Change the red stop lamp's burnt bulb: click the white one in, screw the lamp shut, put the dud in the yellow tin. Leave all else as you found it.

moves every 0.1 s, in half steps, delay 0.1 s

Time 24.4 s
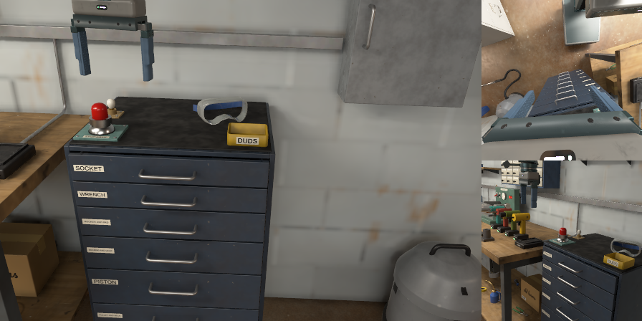C525 R448542428500600500403500522110e380479373

hold
B500500497
B499500488
B497500475
R501500498 B495500461
B494500450
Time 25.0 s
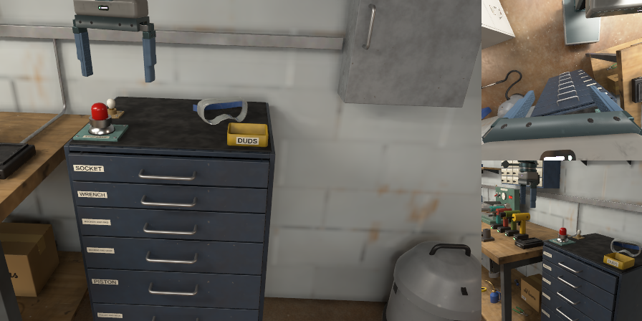C525 R450542425500600499403500525110e381479372

R501500498 B494500440
R501500498 B493500433
B492501426
B491501421
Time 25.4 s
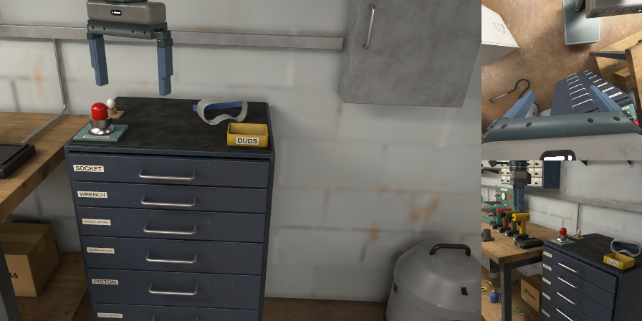C525 R461542407500600500409500540110e384479365

B491501418
B491501418
B491501419
B492501423
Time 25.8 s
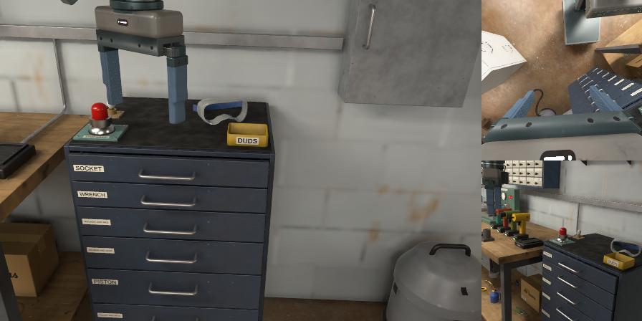C525 R471542378500600500420500560110e387479355

B492501428
B493501436
B494501445
B495500456
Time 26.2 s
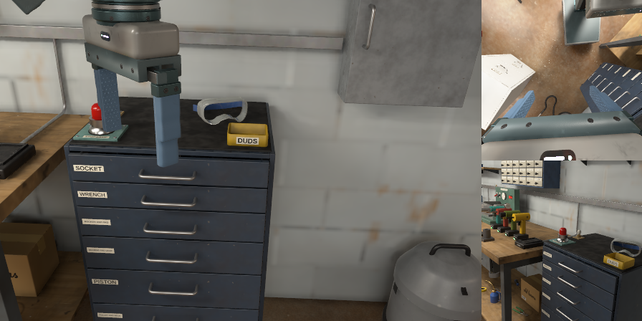C525 R475542350500600500435500576110e387479346

B496500467
B498500479
R500500503
B506500500
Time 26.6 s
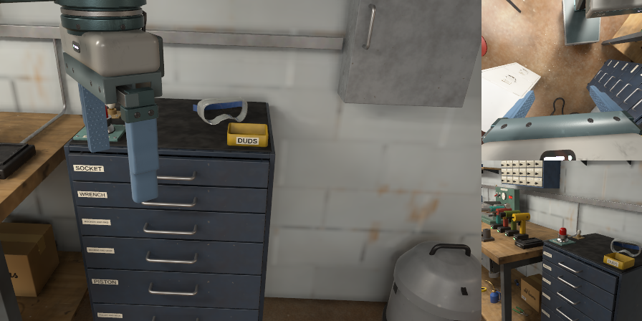C525 R474542337500600500443500582110e386479342

R500500503 B516500504
B528500506
B539501508
B549501509
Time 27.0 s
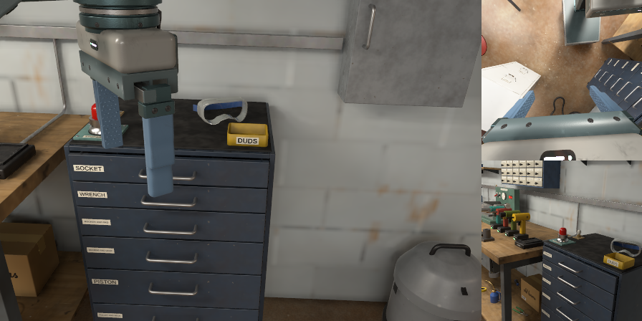C525 R478542341500600500442500582110e391479345

B557501510
B563501509
B567501512
B569501513
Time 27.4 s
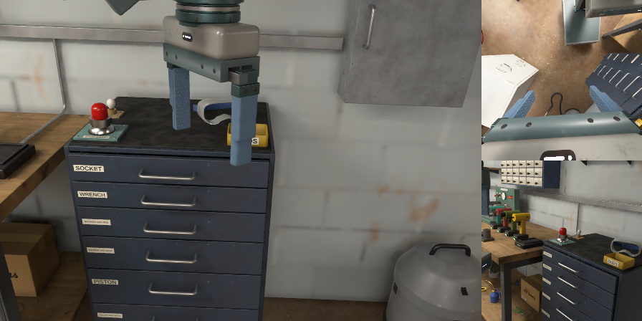C525 R497542358500600500440500580110e409479360

B569501513
B567501513
B563501512
B557501510
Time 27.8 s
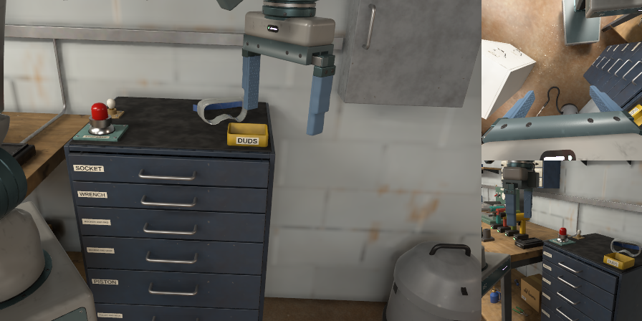C525 R519542381500600500437500577110e431479379

B548500509
B539500506
B528500506
B516500504
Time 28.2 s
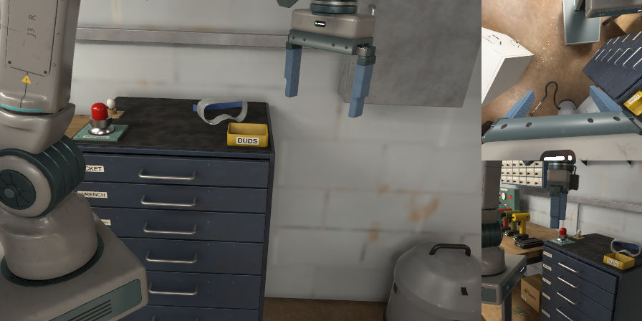C525 R535543398499600500435500576110e447479393

hold
hold
hold
hold
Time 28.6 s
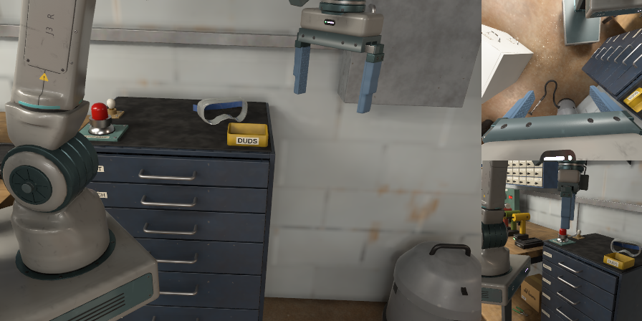C525 R537542401500600500434500575110e450479396

hold
hold
R482502516500508500500 B500500500
R462506534501518498500
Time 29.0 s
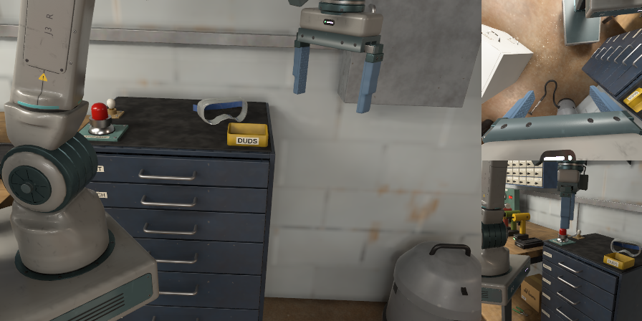C525 R537542401500600500434500575110e450479396

R438506555501526498500
R425508565500534500496
R418510573500538500500
R414512575500538500500
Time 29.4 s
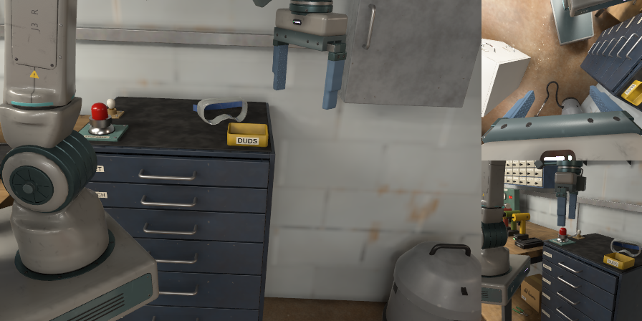C525 R526544411500600500448500586107e439477398

R414512575500538500500
R414512575500538503497
R417510574502538501500
R417510574502538501500
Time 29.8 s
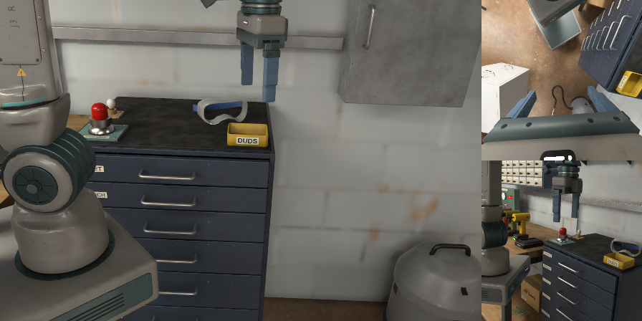C525 R508546426501600499474501596103e425477400

R414510575502538501500
R416512576502538501497e450506508
R417512574500538500500
R416512573500538500500
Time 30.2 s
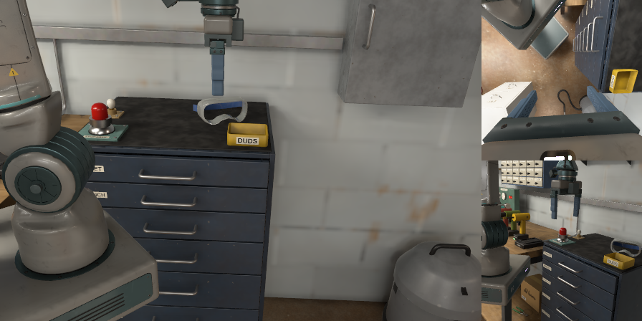C525 R491549442500600500501500600100e414478400

R414510575502538501500
R416510573502538501497
R416510576502538501500
R416512576502538501500
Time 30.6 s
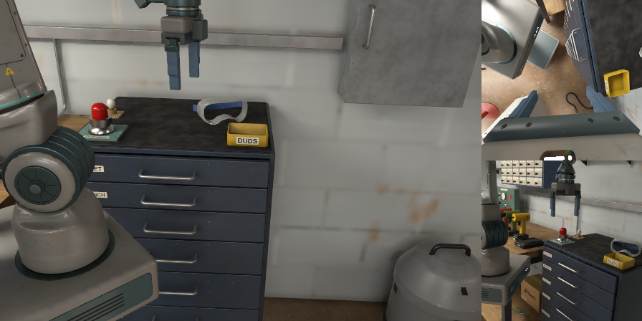C525 R473551457501600499528500596097e406479401

R417510574502538501500e482506513
R417510574502538501497e483506517
R416510576502538501500e488506521
R417512574502538501500e503500518
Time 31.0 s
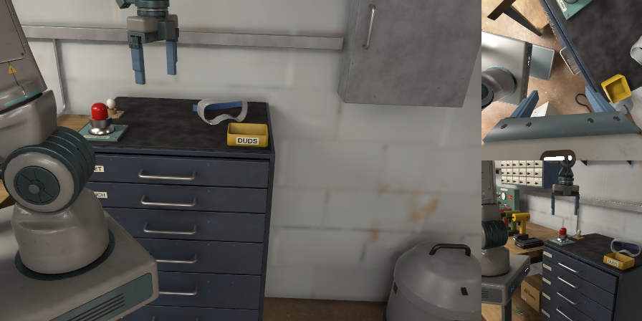C525 R455553472501600500553500585094e402481404

R417512574502538501500e508500522
R417510574502538501497
R416510576502540501500e489510542
R416510576500540500500e480514548
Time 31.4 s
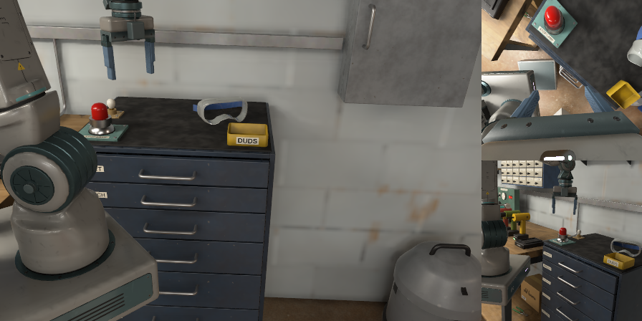C525 R438556488500600500574500568091e402481409

R417510574500538500500e462524554
R417512574502538501497e441536560
R417518574502538501500e430546562
R424528570502534501500e434550560
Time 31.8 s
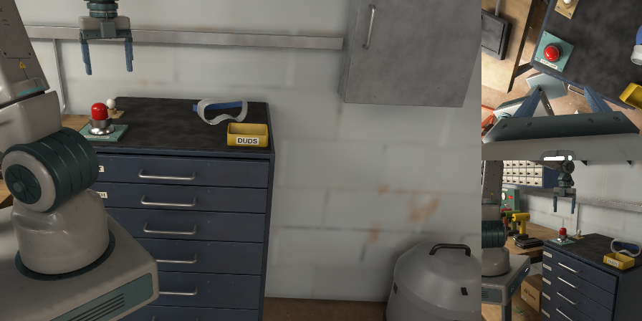C525 R420558503500600499590500544088e394486420

R446550549502524501500e451542545
R472568526502514501500e468530531
R492562509e481518518
R500546503e488510511
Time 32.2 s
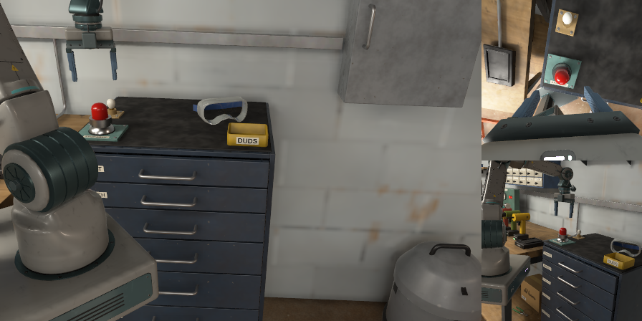C525 R408568514500600499596500527088e383495431

R501526498e495506503
R501514498e497502500
hold
hold
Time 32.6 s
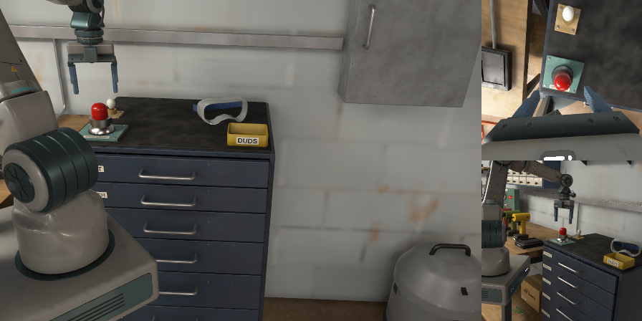C525 R408575514500600500596500527088e381497432

R501500498
hold
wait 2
R502520501500500500494
R500542503500500500488
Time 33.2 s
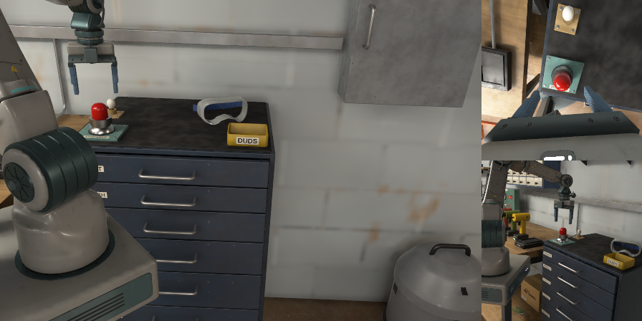C525 R408575514500600500596500527088e381497432

R500566503
R500574503
R503568500e491518521
R501552498e495512516
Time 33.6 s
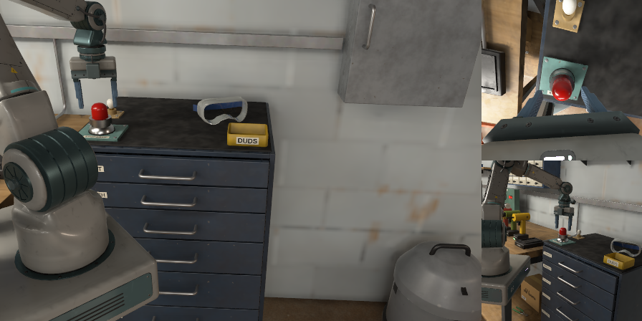C525 R408587515500600500596500527076e378501436

R501536498e494510511
R500524500e497508507
R500512500
hold
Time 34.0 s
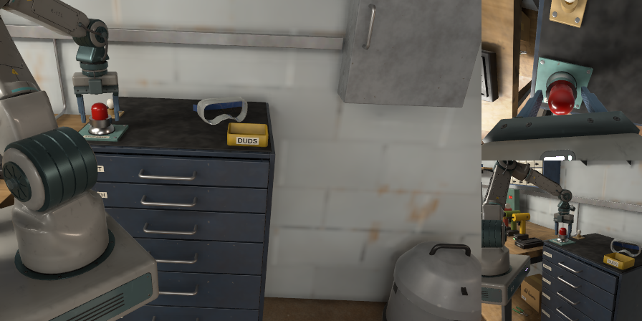C525 R408595515500600500596500527076e377503439

hold
R500500500500500500460
R500500500500500500460
R500500500500500500460
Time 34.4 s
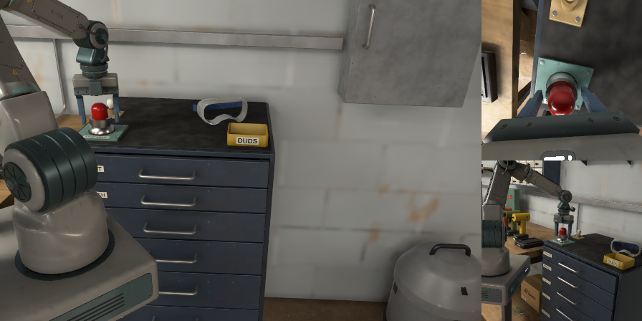C525 R408596514500600500596500527076e377503439

R500500500501500498490
R500500500501500498490
R500500500500500500490
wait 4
R500500500500472500500
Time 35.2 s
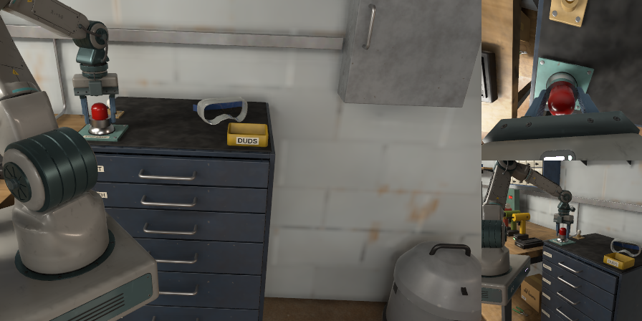C525 R408596514500600500596500527058e377503439

R500500500500444500500
R500500500501414498500e535476498
R500498500501396498500
R500498500501386498500
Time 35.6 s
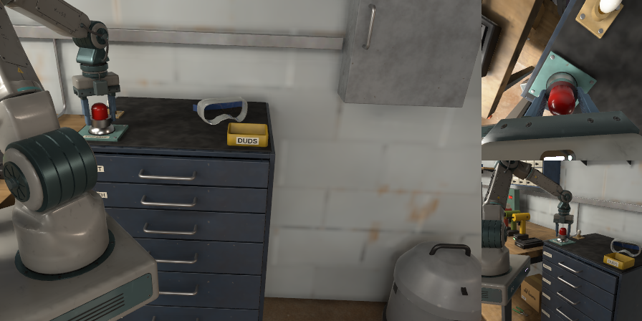C525 R408596515500600500575500566057e381500439

R500498500500384500500e544474499
R498498499500384500500e530482498
R498498499500384500500e507494498
R498498499500384500500e498500499
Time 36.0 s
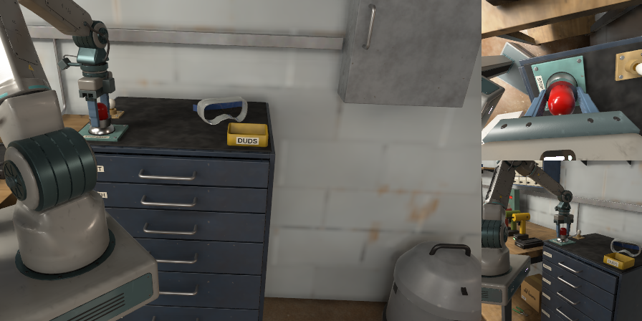C525 R409596515500600500502500600057e389496439

R498498499500384500500e501498498
R500498497500384500500e504498498
R500498497500384500500e503498497
R500498497500384500500e501498498
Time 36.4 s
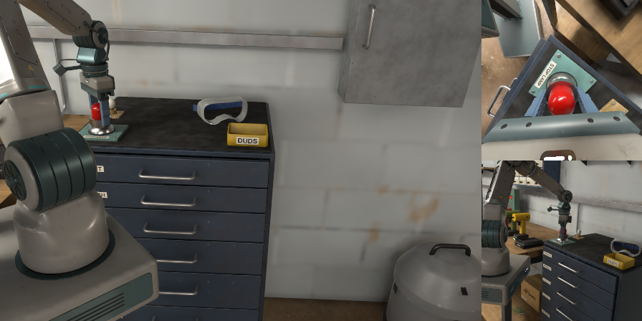C525 R408596515500600500428500569057e389496439

R498498496500386500500e496500499
R500498497500386500500e498500499
R501498496500384500500e501500498
R501498496500384500500e501500498
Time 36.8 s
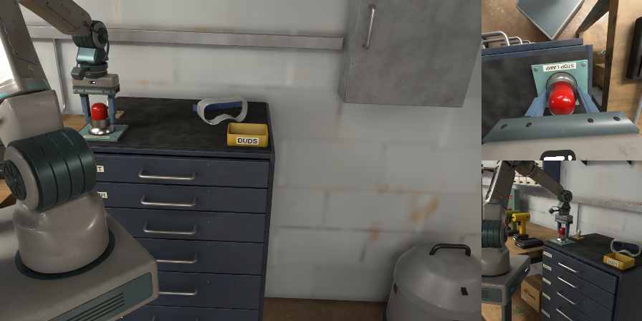C525 R408596515500600500400500494057e389496439

R501498496500384500500e501498498
R501498496498384499500e497500500
R501498496498384499500e498500499
R501498496500384500500e501500498
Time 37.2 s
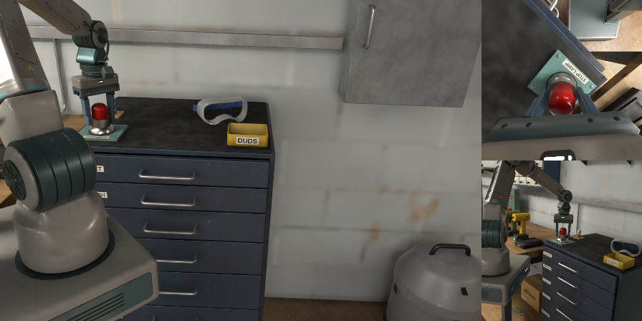C525 R408596515500600500438500422057e389496439

R503498497500384500500e500500497
R503498497500384500500e500500500
R503498497501384498500e503498500
R503498497501384498500e506496499
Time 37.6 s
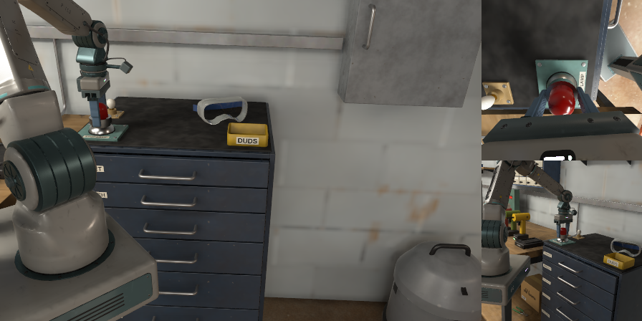C525 R408596515500600500516500401057e389496439

R501498498500388500500
R501498498500404500500
R503498500500426500500
R503498500500458500500
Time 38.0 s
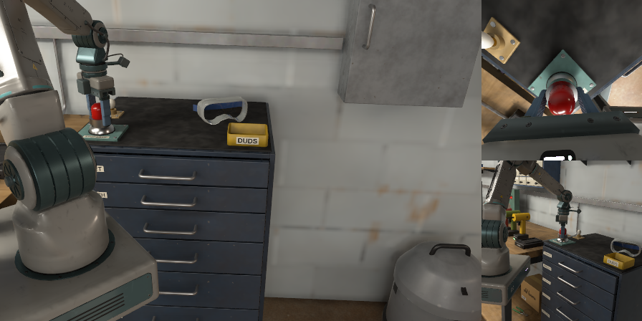C525 R408596515500600500578500438057e393494439

hold
hold
hold
R503498500500500500515
hold
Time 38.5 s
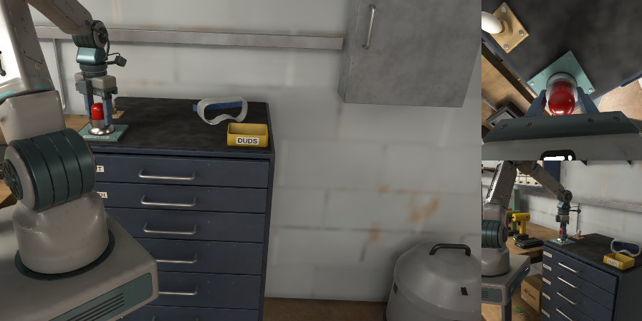C525 R408596515500600500585500448057e394493439

hold
R498500499
R498500499500514500500
R500500500500540500500
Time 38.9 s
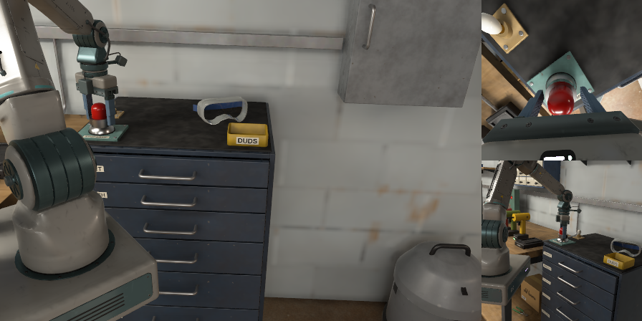C525 R408595515500600500585500448072e395493439

R500500500500570500500
R498502499500594500500
R498500499500608500500
R500500500500612500500
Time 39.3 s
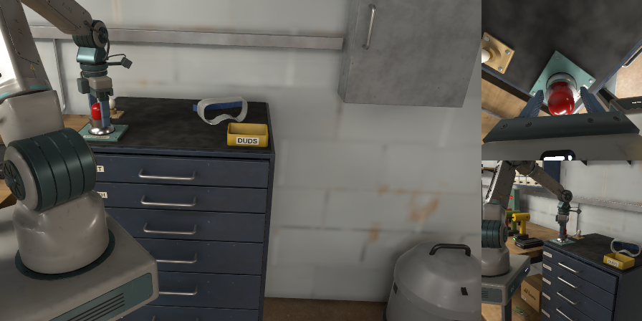C525 R408595514500600500554500416072e390495439

R500500500500612500500
R502500501500614500500
R500500500500614500500
R500500500500614500500
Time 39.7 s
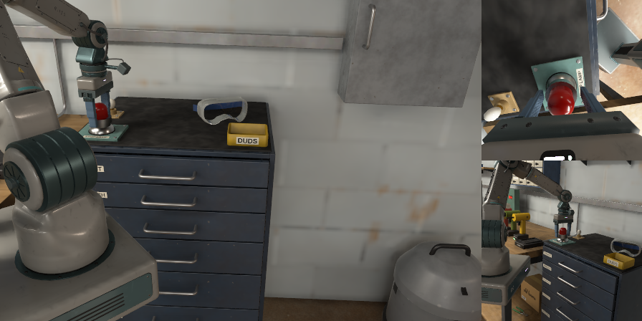C525 R408595515500600500476500403072e381501439

R501500498500614500500
R501500498500614500500
R500502500500612500500
R500502500500612500500
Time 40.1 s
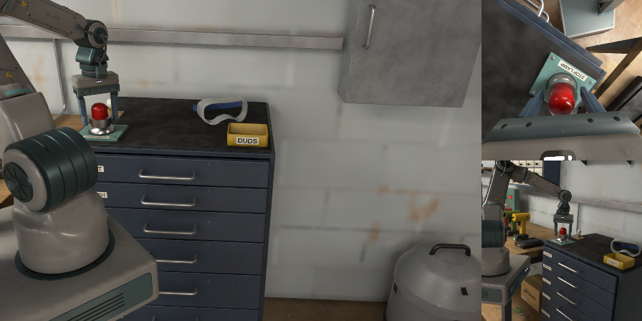C525 R408595514500600500413500451072e371508439

R500500500499614502500
R501500498499614502500
R503500500500614500500
R500500500500614500500e468546508
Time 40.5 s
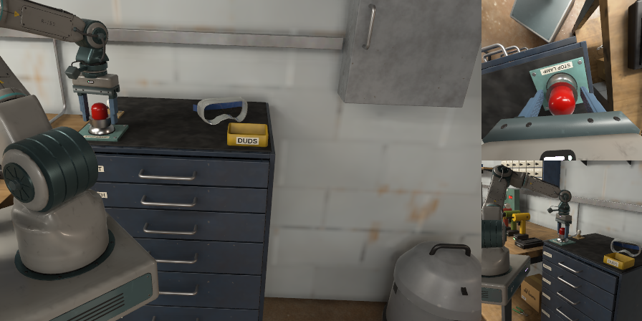C525 R408595515500600500404500530072e364516441

R500500500500602500500
R500500500500584500500
R501500498500558500500
R501500498500528500500
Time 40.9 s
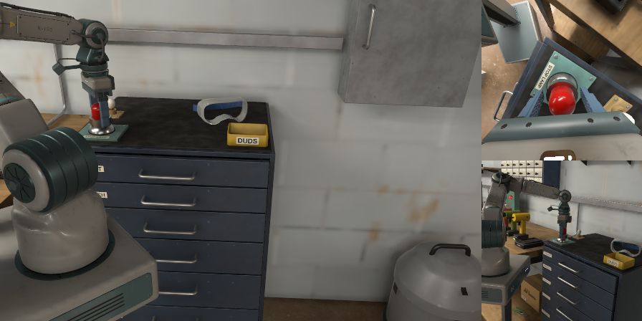C525 R408595515500600500448500585072e359524443

hold
hold
R500500500500498500460
R500500500500498500460
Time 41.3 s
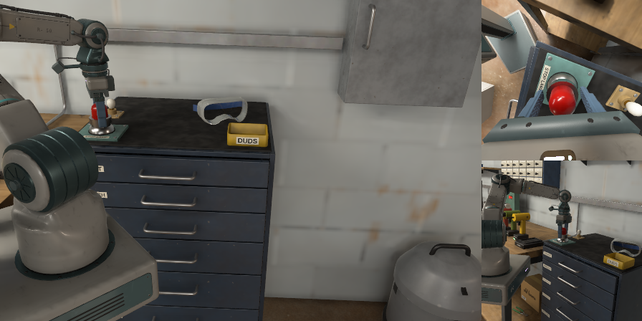C525 R408595515500600500459500591072e358526443

R500500497500500500460
R501500498500500500490
R501500498500486500490
R501500498500460500490e505490497
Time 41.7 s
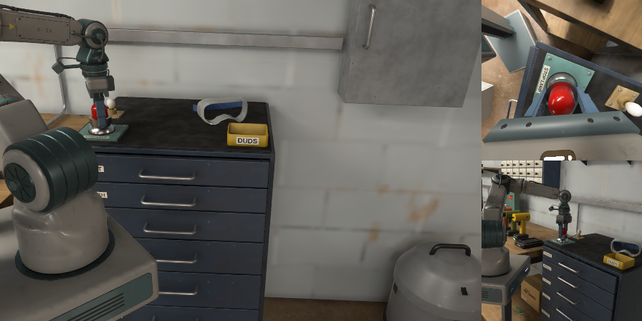C525 R408595515500600500458500591058e358526443

R501500498500432500500
R500500497500406500500
R500500497500392500500
R500500497500386500500e529458493
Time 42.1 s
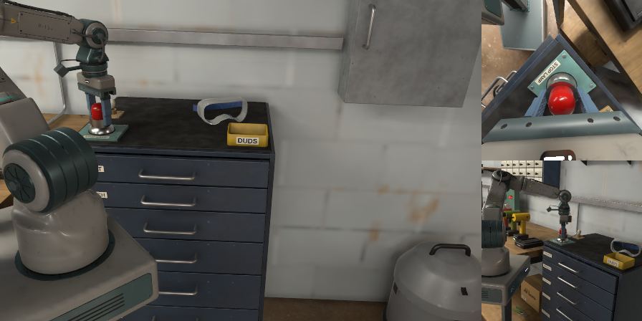C525 R408595515500600500418500557058e361521442

R500500497500386500500
R500500497500386500500
R501500498500386500500
R501500498498386499500
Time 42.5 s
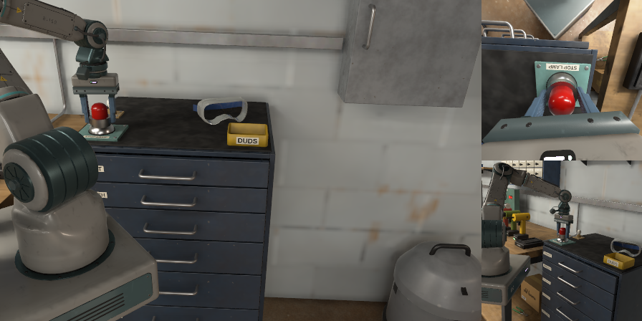C525 R408595515500600500402500479058e368512440

R501500498498386499500
R501500498500386500500
R501500498500386500500
R501500498500386500500
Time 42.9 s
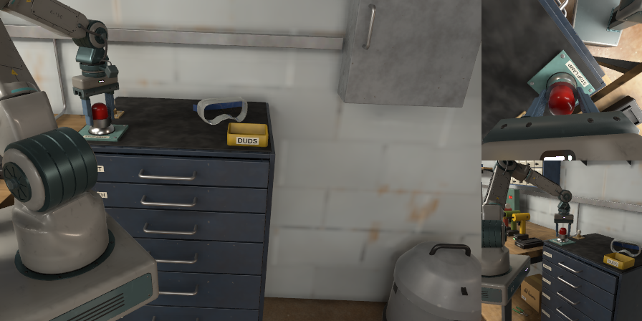C525 R408595515500600500448500415058e377504439

R501498498500386500500
R501498498500386500500
R501498498500386500500
R501498498500386500500
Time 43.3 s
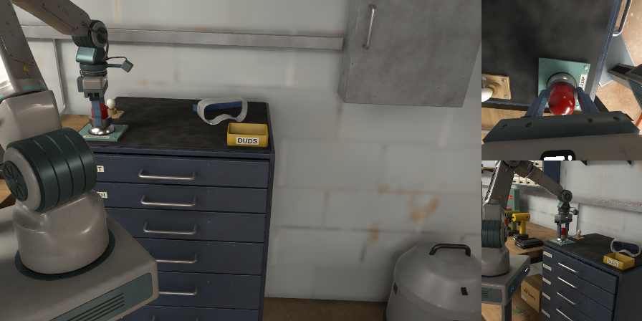C525 R408595515500600500527500404058e386497439

R501498498500396500500
R501498498500414500500
R501498498500444500500
R501498498500474500500
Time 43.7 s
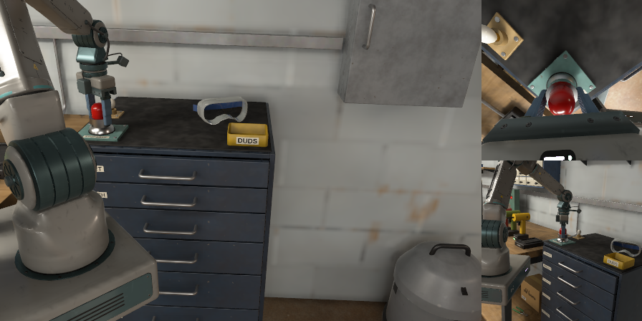C525 R408595515500600500582500442058e393494439

hold
hold
R501498498500500500515
hold
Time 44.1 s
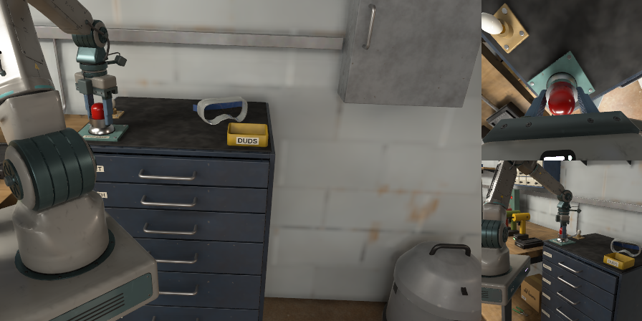C525 R408595515500600500585500448058e394493439

hold
hold
R500500500500504500500
R500500500500526500500
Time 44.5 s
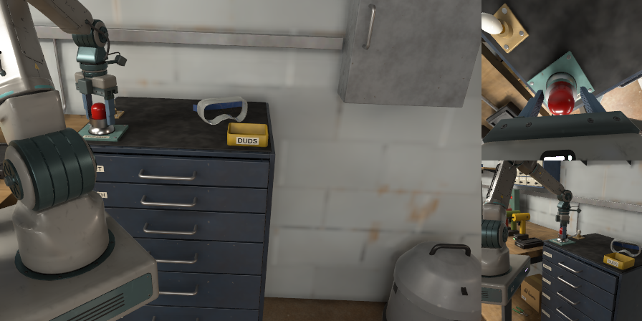C525 R408595515500600500585500448073e394493439

R500500500500554500500
R498502499500584500500
R498502499500602500500
R500500500500612500500
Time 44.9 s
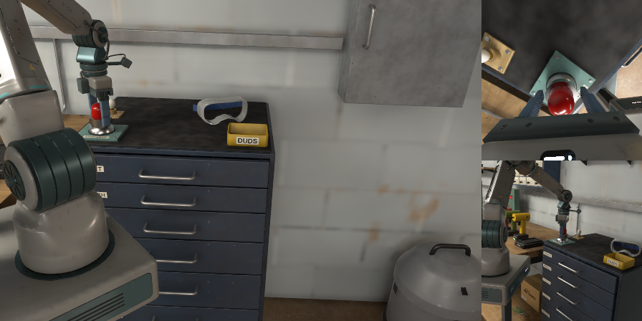C525 R408595514500600500554500416073e391495439

R500500500500614500500
R500500500500614500500
R500500500500612500500
R500500500500612500500
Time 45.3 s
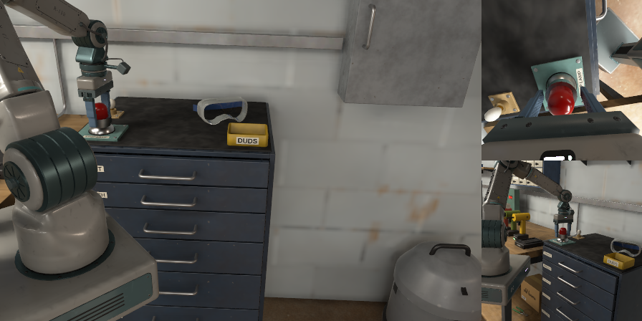C525 R408595515500600500476500403073e382500439

R501500498500614500500
R501500498500614500500
R500500500500614500500
R500500500500614500500
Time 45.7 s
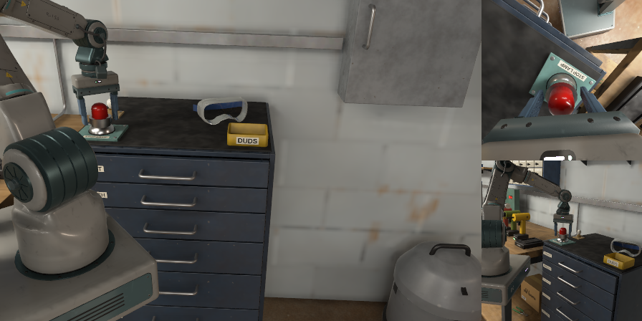C525 R408595514500600500413500451073e372507439

R500500500500614500500
R500500500502614501500
R502500501502614501500
R503500500500614500500e468548511
